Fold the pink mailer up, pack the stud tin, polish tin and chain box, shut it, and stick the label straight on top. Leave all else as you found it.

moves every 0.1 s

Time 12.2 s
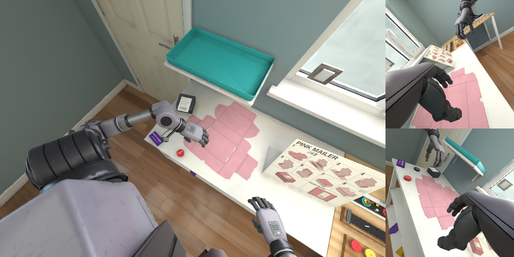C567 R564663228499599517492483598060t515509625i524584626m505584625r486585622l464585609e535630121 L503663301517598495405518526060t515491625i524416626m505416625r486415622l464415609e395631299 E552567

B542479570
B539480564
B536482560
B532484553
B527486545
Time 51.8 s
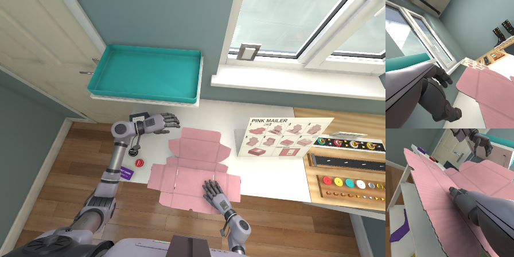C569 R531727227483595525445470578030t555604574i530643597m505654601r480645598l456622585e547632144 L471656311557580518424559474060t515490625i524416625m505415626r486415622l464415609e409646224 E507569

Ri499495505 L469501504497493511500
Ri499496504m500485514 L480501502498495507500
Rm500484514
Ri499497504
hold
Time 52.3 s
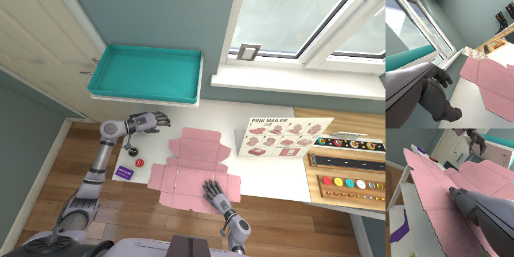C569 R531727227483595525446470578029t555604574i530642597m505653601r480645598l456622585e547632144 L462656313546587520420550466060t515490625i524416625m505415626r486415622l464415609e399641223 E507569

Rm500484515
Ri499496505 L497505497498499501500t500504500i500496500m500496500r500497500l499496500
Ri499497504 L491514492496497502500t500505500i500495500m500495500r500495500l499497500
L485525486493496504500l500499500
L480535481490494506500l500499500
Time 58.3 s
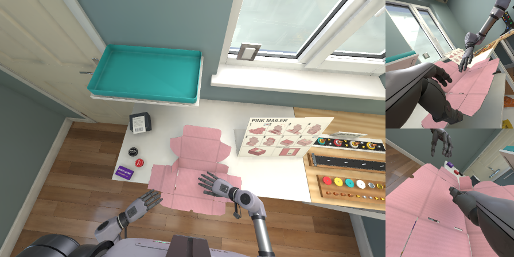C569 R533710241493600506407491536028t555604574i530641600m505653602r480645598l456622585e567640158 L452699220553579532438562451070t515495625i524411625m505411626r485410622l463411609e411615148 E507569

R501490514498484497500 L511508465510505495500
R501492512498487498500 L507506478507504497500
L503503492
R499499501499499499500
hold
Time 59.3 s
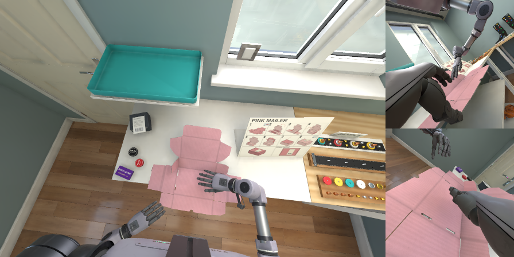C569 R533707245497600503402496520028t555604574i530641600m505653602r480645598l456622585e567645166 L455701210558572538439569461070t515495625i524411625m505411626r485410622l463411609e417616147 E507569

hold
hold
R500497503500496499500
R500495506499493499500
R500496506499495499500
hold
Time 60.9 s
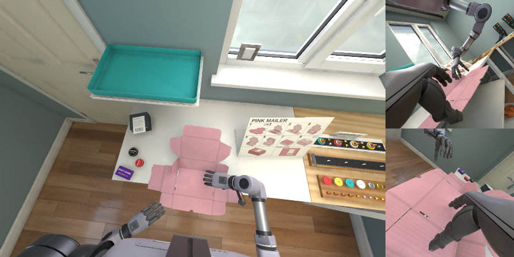C569 R533705247498600502401498513096t523494625i526604625m505610625r484610621l459606601e567646170 L455701210558572538439569461070t515495625i524411625m505411626r485410622l463411609e417616147 E507569

Rt487490497l501495503
R501502499 L502501500i500502500m500502500r500501500l500501500
R501509498 L511505499500502499500t500497500i500505500m500505500r500505500l501504500
R502515496 L522509497501503498500
R502516497 L534514495501504498500t500496500
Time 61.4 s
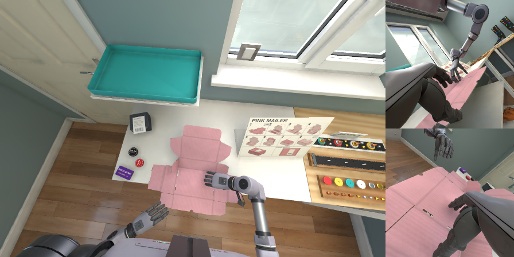C569 R534710246498600502401498513096t515488623i526603625m505607625r484606622l460602603e567646169 L462704210560571537439571464063t515493625i524415625m505415626r486415622l464415609e421619148 E507569

R502514497l500499501 L542518494501506498500t500499500m500501499
R501511499l500501500 L547520494501507498500t500491500i500505500m500503499
R500508500 L546519495501507498500t500499500i500501500m500500499
R500506500 L546519497501507498500t500496500i500502500m500501500
Rm500500501 L541517502501506498500t500503499i500497500m500499500
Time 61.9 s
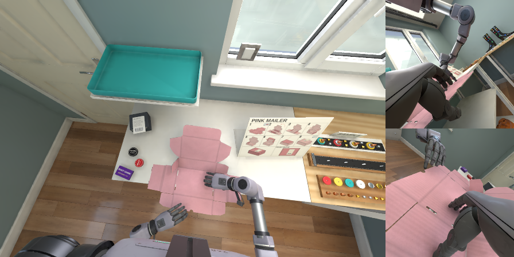C569 R534713245497600502401497513096t515487623i526603625m505606624r484606622l460602603e566646169 L487715207567568531438574473056t515488625i524418625m505417625r486415622l464415609e437630154 E507569

L528511513500504498500t500502500i500498500
Rt501501500i500504498 L514501523
L505490523t500501500
Ri501505498m500500501 L502480516
Ri500504499m500500502 L500471510
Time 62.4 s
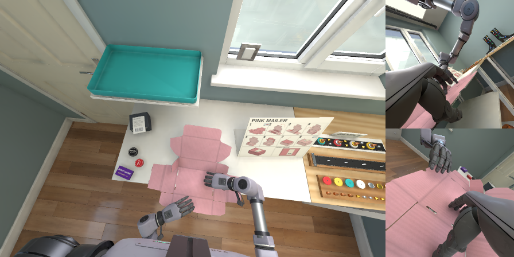C569 R534713246497600502401497513096t516487622i526604625m505607625r484606622l460602603e566646169 L494710216568567529438574474062t516493624i524416625m505416625r486415622l464415609e442633157 E507569

L500467508
Rt499502500i500502499 L502468512
Rt498502500 L503470518t499496500
Rt498503500i500499500 L503476525t498495500
Rt498505501 L503482529t498494500
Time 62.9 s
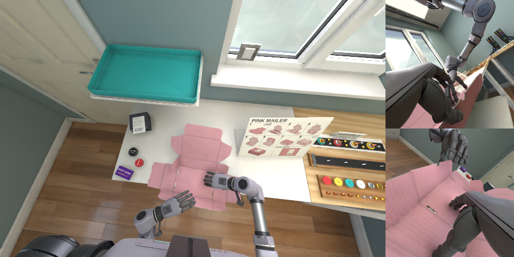C569 R534713246497600502401497514096t516488622i526605624m505608626r484606622l460602603e566646169 L495695225568567529438574474064t516495624i524416625m505416625r486415622l464415609e442628152 E507569

L504490534t498493500
Rm500497500 L504499534t498491500
L504505528t497491500
Rt498505501 L503507522t497491500
Rm500496501 L502506513
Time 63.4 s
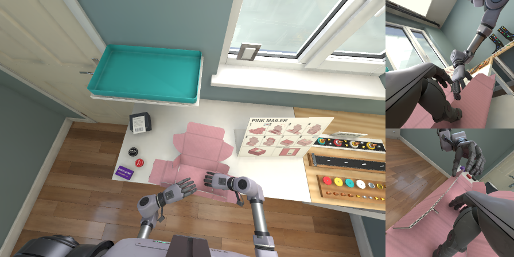C569 R534713246498600502401498514096t516489622i526605624m505608625r484606622l460602603e566646169 L497695240569567529438574473059t516490624i524416625m505416625r486415622l464415609e443635160 E507569

L501502502
Rm500495501 L498497482t497495500
L495494466t498497500
Rm500495502 L490500459
Rm500495502 L485509464t499500500
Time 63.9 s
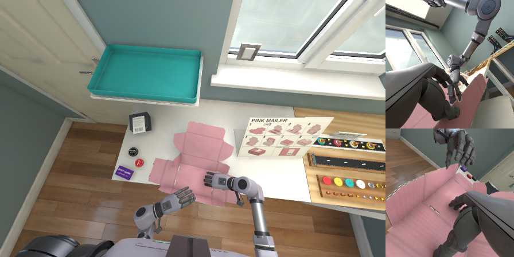C569 R534713246498600502401498514096t515489622i526605624m505607625r484606622l460602603e566646169 L494695226568567529439574474055t513486624i524416625m505416625r486415622l464415609e442629153 E507569

L474514475500501500500t500503500
L464515486t501504500
L459514498t502504500
Rm500495501 L460513503
L474508504t501502500
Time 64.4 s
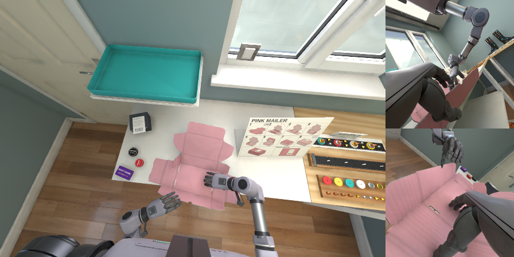C569 R534713246498600502401497514096t515489622i526605624m505607625r484606622l460602603e566646169 L475702222569567528438575474059t515490624i524416625m505416625r486415622l464415609e427629155 E507569

hold
Rm500495502
L500500499
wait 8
Rm500494501
hold
Rt500504501
hold
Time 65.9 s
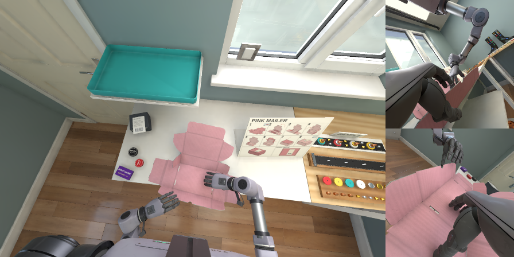C569 R534713246497600502401497513096t515489622i526605624m505606625r484606622l460602603e566646169 L474702222569567528438574474060t515491624i524416625m505416625r486415622l464415609e425629155 E507569

hold
hold
hold
hold
hold
Rm500494502
hold
hold
hold
hold
hold
hold
hold
hold
Rm500494501
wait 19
Rm500494502
hold
hold
hold
hold
hold
hold
Rm500494501
hold
Rt500504501
hold
hold
hold
hold
hold
hold
R501500499 L505498501500501500500
R501494499 L511497502500503500500
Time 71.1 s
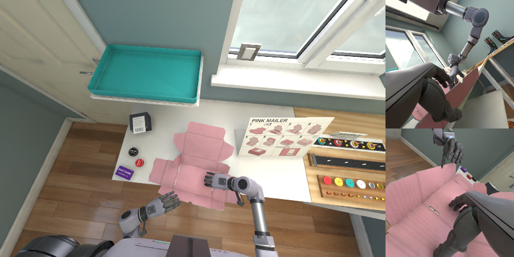C569 R534713246498600502401497513096t515490623i526605624m505605626r484606622l460602603e566646169 L475702222569567528438574475060t515491624i524416625m505416625r486415622l464415609e426629155 E507569

R500494502500504500500 L514496503500503500500
R499496506500509500500t500497500m500503499 L513496503500503500500
R499499504500507500500t500496500m500505499 L512497503500503500500
Rt500496500m500505499 L513497504500503500500
L514497503500502500500
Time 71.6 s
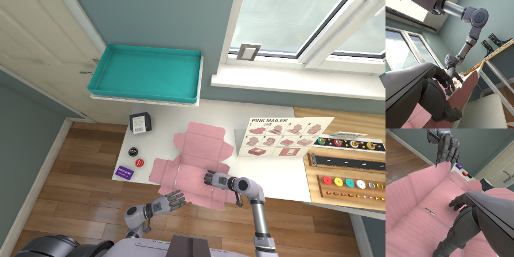C569 R534711247498600502402498522096t515488623i526605624m505606625r484606622l460602603e566646168 L483700224570567524436574479060t515491624i524416625m505416625r486415622l464415609e430630156 E507569

L514497503500502500500
R500504500 L513497503
R500509500 L513496503
R500511500 L513496502
R500509500 L512496504
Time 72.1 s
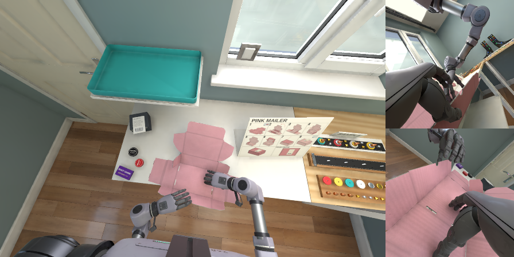C569 R534713247497600502402497522096t515487623i526605624m505606625r484606622l460602603e566646169 L490698225570567523436574479060t515491624i524416625m505416625r486415622l464415609e435631156 E507569

R500509500 L510491513500501500500
R500509500 L507487524
L506489530
Rt500502501 L507495532
Rt500503501m500501502 L507503533t498498500
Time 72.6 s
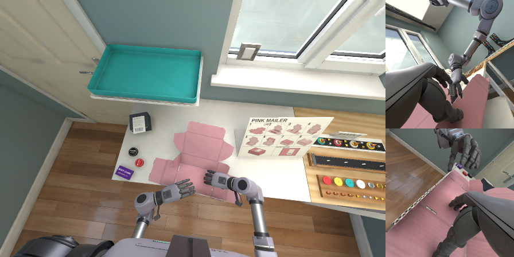C569 R533713247497600503402497522096t515486622i526605624m505605624r484606622l460602603e565646169 L495694239571567522436574480063t517494624i524416625m505416625r486415622l464415609e438636161 E507569

Rm500502502 L506508530t497496500
Rt500504501 L504506519
L500501504t496495500
Rt499504501 L495496482t495497500
L491492465
